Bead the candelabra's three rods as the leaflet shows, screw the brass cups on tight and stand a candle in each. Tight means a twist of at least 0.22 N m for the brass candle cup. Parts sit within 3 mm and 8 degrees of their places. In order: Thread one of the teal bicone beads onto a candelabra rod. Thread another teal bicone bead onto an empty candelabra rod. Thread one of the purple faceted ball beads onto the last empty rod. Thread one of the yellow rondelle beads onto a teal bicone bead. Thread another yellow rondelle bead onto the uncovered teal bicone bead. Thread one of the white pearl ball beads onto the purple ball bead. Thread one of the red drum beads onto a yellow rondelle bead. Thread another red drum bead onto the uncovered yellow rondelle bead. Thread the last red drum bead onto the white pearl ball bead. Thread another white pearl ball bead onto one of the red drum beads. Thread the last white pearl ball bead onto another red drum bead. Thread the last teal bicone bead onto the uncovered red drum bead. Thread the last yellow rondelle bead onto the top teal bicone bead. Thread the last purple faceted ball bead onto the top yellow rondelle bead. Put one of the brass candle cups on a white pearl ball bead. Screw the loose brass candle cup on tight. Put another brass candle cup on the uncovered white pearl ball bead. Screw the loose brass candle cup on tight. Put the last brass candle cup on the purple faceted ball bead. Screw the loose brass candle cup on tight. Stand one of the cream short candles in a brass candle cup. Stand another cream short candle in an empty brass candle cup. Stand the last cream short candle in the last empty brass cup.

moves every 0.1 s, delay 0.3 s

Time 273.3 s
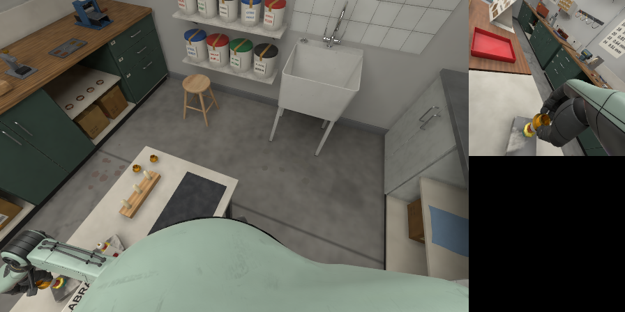C557 R339706258500600500406500466021t520534649i531576650m508574650r487549579e449656252

Rr500500497
Rr500501497
R500500500500502500500
R500500500500511500500t502521493m500490496r500501497
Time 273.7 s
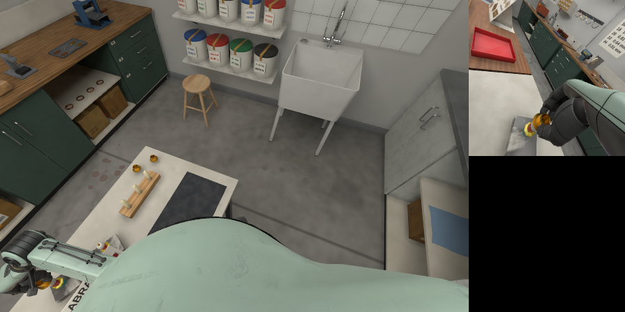C557 R339706258500600500406500466020t520536648i531576650m507574650r487549574e449656252

R501500500500520500500r500501497
R501500500500524500500t503522493i498488496
R500500500500525500500t503523493m500488495r500501498
R501500500501525499500r500501499
